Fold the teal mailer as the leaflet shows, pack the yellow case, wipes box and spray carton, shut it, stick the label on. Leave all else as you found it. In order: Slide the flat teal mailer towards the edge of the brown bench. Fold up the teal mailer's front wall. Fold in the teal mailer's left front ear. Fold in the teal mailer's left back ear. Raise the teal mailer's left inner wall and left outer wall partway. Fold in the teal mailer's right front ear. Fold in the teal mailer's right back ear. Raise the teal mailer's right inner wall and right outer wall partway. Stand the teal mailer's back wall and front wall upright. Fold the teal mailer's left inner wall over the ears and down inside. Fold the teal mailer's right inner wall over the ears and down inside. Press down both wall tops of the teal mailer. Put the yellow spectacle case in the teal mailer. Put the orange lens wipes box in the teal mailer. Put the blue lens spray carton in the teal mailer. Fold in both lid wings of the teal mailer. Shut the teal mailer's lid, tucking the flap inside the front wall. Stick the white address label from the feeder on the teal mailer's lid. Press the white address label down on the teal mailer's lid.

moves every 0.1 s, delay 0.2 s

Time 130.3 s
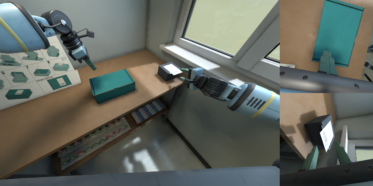C549 R563591371472534590485406531037e630566263 L439575359525596513546500411000e395523281 E498549

R496505514
R497504509
hold
hold
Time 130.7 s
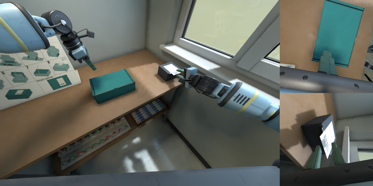C549 R561595378472534590485406531028e624571267 L439575359525596513546500411000e395523281 E498549

R501500499500500500472
hold
R500500500
hold
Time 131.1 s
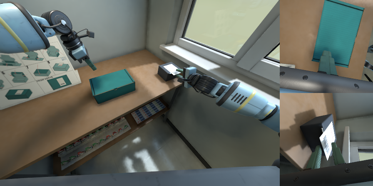C549 R561595379472534590485406531021e624572268 L439575359525596513546500411000e395523281 E498549

hold
hold
L500500500
hold
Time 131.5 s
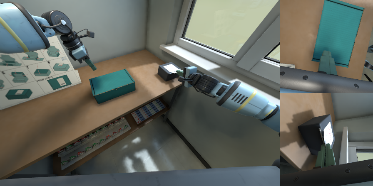C549 R561593379471532590485405529000e624572268 L439575359525596513546500411000e395523281 E498549

hold
R500496500
R499486502
R499477503
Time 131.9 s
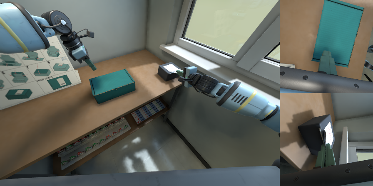C549 R561593379471532590486405529000e624572268 L439575359525596513546500411000e395523281 E498549

R499476503
R498476502499500499500
R497477502
R491477501499500500500
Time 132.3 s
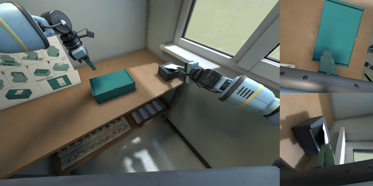C549 R561586380472533590485406530000e624567269 L439575359525596513546500411000e395523281 E498549

R483479499e495491509
R467486494e488498514
R453494489e481506517
R445499486e476511519
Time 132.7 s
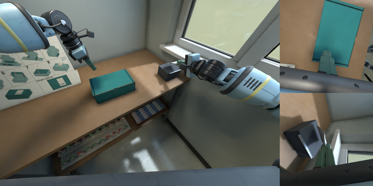C549 R557576380472535589485406532000e623563272 L439575359525596513546500411000e394523281 E498549

R446499485
R446501485500499500500
R448500486
R460501489e476499516
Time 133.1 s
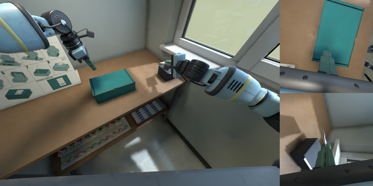C549 R535575374472535589485406532000e613566280 L439575359525596513546500411000e395523281 E498549

R471500492e487475516
R478499494e493454516
R480500495e491450515
R479501495e486460513
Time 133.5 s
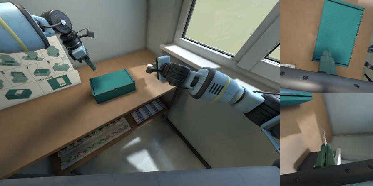C549 R517575369471535589484406531000e603564288 L439575359525596513546500411000e395523281 E498549

R468501491e473472515
R455500488e463485516
R447500486500499500500e457496515
R445501485e454501513
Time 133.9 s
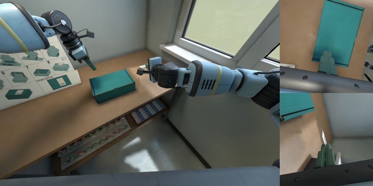C549 R507575366471534589484406531000e596547294 L439575359525596513546500411000e394523281 E498549

R446501485e453504510
R446501485e451503507
R446500485500499500500
R448500486e451497501
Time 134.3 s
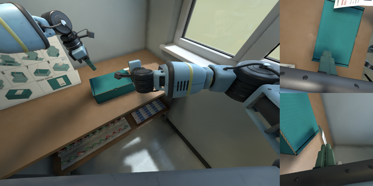C549 R484575360470534589484406531000e576547300 L439575359525596513546500411000e395523281 E498549

R466500491e466494500
hold
hold
hold
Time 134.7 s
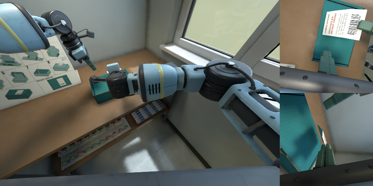C549 R464575355469535589484406531000e557546301 L439575359525596513546500411000e395523281 E498549

R500500500
hold
hold
R499500500
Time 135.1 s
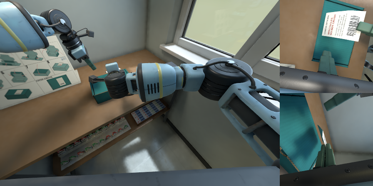C549 R463575354469535589484406531000e557545301 L439575359525596513546500411000e394523281 E498549

hold
hold
hold
R501511501e498500500
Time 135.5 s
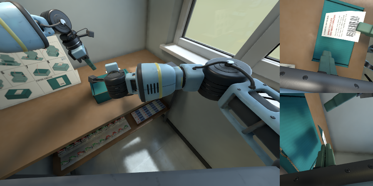C549 R463575354469535589484406531000e557545301 L439575359525596513546500411000e394523281 E498549

R501520501e499502499
R502521499e499500499
R502517497e497495500
R503515494e498493500
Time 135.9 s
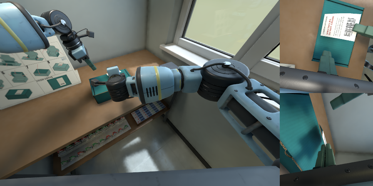C549 R463581355469534589484406531000e556547301 L439575359525596513546500411000e394523281 E498549

R504513493e498491500
R504512493e497490500
R503515493e495493500
R503514494e493491499
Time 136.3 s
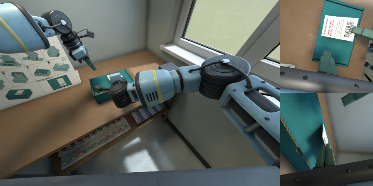C549 R465587352469534589484406531000e555544301 L439575359525596513546500411000e395523281 E498549

R503513495500500500510e494492499
R502507496e496494499
R501501496 L502502502499500501500
L513506511497500506500
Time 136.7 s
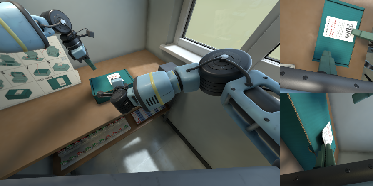C549 R466592350469534589484406531000e553540300 L439575359525596513546500411000e395522281 E498549

L525515520494500511500
R501500500 L530515523494500512500
R502500498 L521512516496500509500
R503499496 L511507508498500505500
